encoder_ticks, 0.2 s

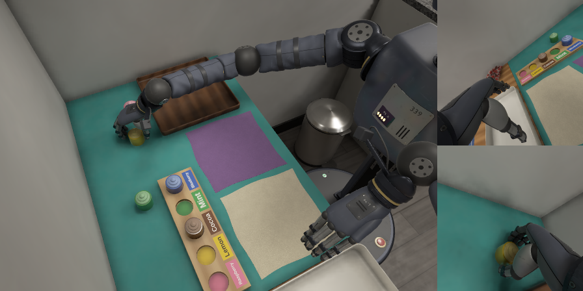R joints 65 38 -49 57 35 -71 44, 723 -429 30, 0 0 -100, 84 -53 0, 60, tips 15 10 124, 21 84 125, 4 84 125, -13 84 122, -28 87 109. L joints 99 47 -74 129 72 -97 78, 456 142 219, 0 0 -100, -100 0 0, 96, tips 15 12 123, 21 -106 124, 4 -106 125, -13 -107 122, -28 -104 102. Torso joints 592. Base. Camera 768 231 837, -27 -50 -82, -88 47 0
2786,2482,1489,2693,2445,1245,2548,60,15,10,124,21,84,125,4,84,125,-13,84,122,-28,87,109,3179,2586,1202,3511,2871,941,2932,96,15,12,123,21,-106,124,4,-106,125,-13,-107,122,-28,-104,102,592,0,0,2048

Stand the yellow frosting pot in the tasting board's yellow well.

2785,2483,1490,2694,2445,1244,2549,55,15,14,124,21,80,125,4,80,125,-13,80,122,-27,82,109,3179,2586,1202,3511,2871,941,2932,96,15,12,123,21,-106,124,4,-106,125,-13,-107,122,-28,-104,102,592,0,0,2048
